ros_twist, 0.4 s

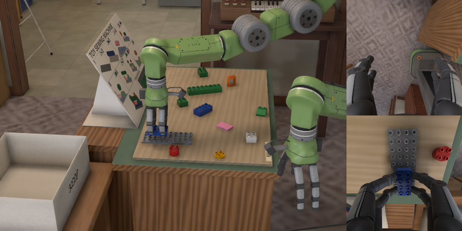R 667 -96 51, 0 0 -100, 23 97 0, 25, tips 18 -20 145, 18 21 146, -18 20 146, -18 -20 146. L 370 342 99, 0 0 -100, 0 -100 0, 126, tips 18 74 147, 18 -74 147, -18 -74 147, -18 74 147. Base. Camera 807 1366 891, -11 -87 -48, -99 14 -2

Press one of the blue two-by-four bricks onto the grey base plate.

right_twist: {linear: {x: 0.001, y: -0.004, z: -0.023}, angular: {x: 0.00, y: 0.00, z: 0.00}}
right_gripper: {position: 0.010}
right_thumb: {thumb_x: 0.000, thumb_y: 0.000, thumb_z: 0.000}
right_index: {index_x: 0.000, index_y: 0.000, index_z: 0.000}
right_middle: {middle_x: 0.000, middle_y: 0.000, middle_z: 0.000}
right_ring: {ring_x: 0.000, ring_y: 0.000, ring_z: 0.000}
left_twist: {linear: {x: 0.000, y: 0.000, z: 0.000}, angular: {x: 0.00, y: 0.00, z: 0.00}}
left_gripper: {position: 0.126}
left_thumb: {thumb_x: 0.000, thumb_y: 0.000, thumb_z: 0.000}
left_index: {index_x: 0.000, index_y: 0.000, index_z: 0.000}
left_middle: {middle_x: 0.000, middle_y: 0.000, middle_z: 0.000}
left_ring: {ring_x: 0.000, ring_y: 0.000, ring_z: 0.000}
cmd_vel: {linear: {x: 0.000, y: 0.000}, angular: {z: 0.000}}
